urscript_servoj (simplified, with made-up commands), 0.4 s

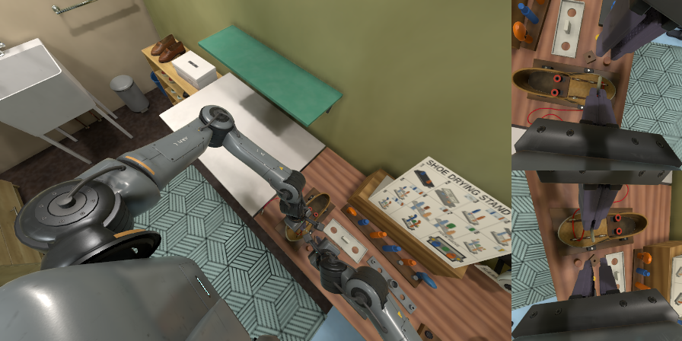R joints 50 46 -86 120 -51 -51 -137, 389 -112 194, 39 20 -90, 91 6 41, 15. L joints 67 24 -102 101 -47 -22 -116, 395 -31 180, 10 -39 -91, -99 -1 -10, 4. Torso joints 772. Base. Camera 201 43 922, 28 30 -91, 72 -69 0
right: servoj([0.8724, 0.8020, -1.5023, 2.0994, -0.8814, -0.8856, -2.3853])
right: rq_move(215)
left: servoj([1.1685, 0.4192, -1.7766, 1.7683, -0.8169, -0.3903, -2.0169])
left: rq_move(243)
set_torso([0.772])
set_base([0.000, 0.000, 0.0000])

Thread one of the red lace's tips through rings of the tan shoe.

right: servoj([0.8394, 0.6716, -1.5435, 1.9554, -0.8027, -0.9293, -2.4404])
left: servoj([1.1411, 0.5343, -1.8404, 1.7438, -0.7686, -0.3779, -2.1448])
left: rq_move(254)
set_base([0.000, 0.000, -0.0002])
